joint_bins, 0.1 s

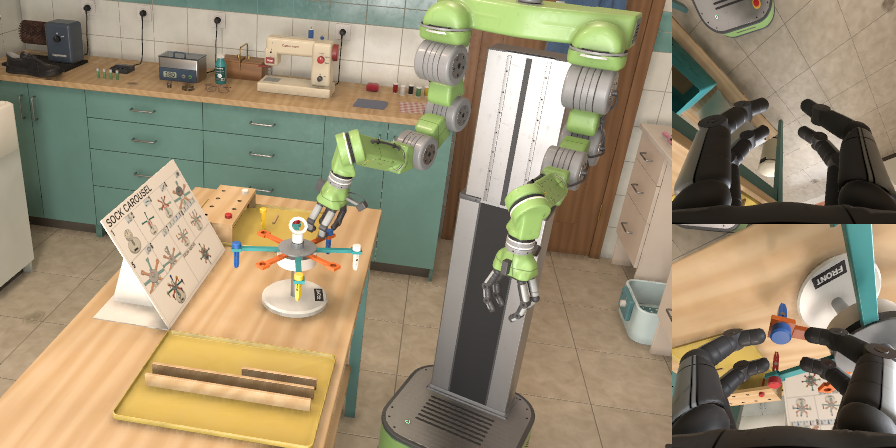R joints 9 -26 75 62 37 -137 32, 454 -322 1019, 1 -25 -97, 100 9 -2, 38, tips 19 -25 130, 18 28 131, -18 25 131, -18 -25 131. L joints 0 -20 92 26 41 -121 -64, 505 196 1002, 0 0 -100, 27 96 0, 35, tips 18 26 147, 18 -25 147, -18 -26 147, -18 26 147. Torso joints 838. Base. Camera 1868 487 1809, -79 -43 -43, -50 86 7

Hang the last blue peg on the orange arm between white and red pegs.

129 127 134 127 132 122 130 71 128 128 128 128 127 128 128 128 128 128 128 128 128 128 128 128 128 128 128 70 128 128 128 128 128 128 128 128 128 128 128 128 128 128 128 128
